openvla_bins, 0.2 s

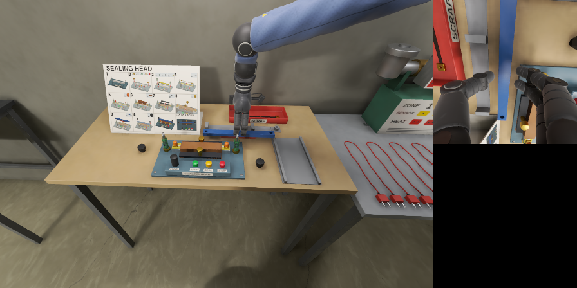R 100 -73 818, 0 73 69, -5 69 -73, 42, tips 0 -33 176, 15 32 178, -15 32 178. Base. Head -4 43. Camera 573, 0 -72 -69

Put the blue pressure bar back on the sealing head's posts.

128 137 136 128 128 128 71 128 128 128 128 128 128 128 128 128 128 128 128 128 128
